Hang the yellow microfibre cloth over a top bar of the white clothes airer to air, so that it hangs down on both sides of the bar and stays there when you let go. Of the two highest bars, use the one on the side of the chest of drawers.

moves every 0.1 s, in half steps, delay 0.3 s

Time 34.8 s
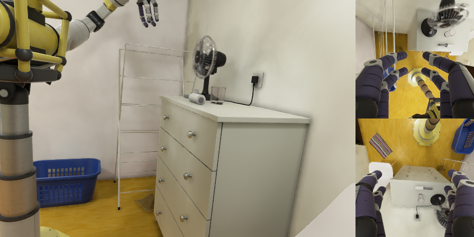C510 R462409495500600500458500591202t529383735i529616735m471616735r471384735e399353400 L448403662535593489533477409047t529536735i529464734m471464734r471536734e335404702

L503516384511504507500e536448455
L502526384513502507500e536452453
L500532385511502507500e537456451
L499542389507502508500e536464455
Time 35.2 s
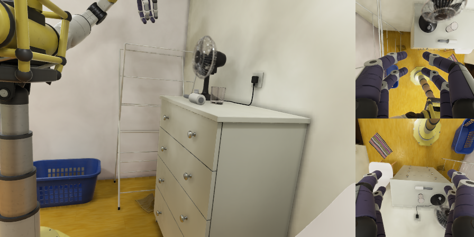C510 R462409495500600500458500591202t529383735i529616735m471616735r471384735e399353400 L449405638529596500534489407047t529536735i529464734m471464734r471536734e342392693

L496552394503502510500e538472461
L495558405499502509500e535482470
L492566408494502508500e533492477
L490574413492502509500e533498484
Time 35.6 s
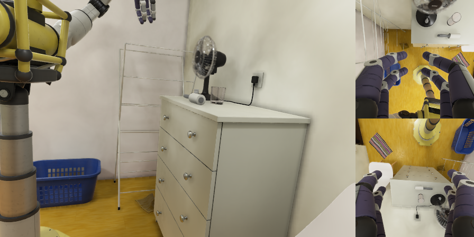C510 R462409495500600500458500591202t529383735i529616735m471616735r471384735e399353400 L448412615524597509534500406047t529536735i529464734m471464734r471536734e350382682

L490578419492502509500e534502487
L489584426492502509500e532506490
L486592429490502509500e535510491
L486596435490502509500e536516495
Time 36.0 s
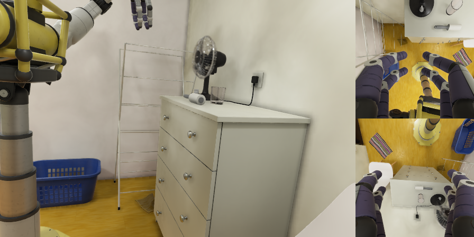C510 R462409495500600500458500591202t529383735i529616735m471616735r471384735e399353400 L446426596519598509534502406047t529536735i529464734m471464734r471536734e357378676

L485596440491500511500e538516494
L486598442493500511500e539516492
L487600445492502509500e540518494
L486604448492502509500e542522495
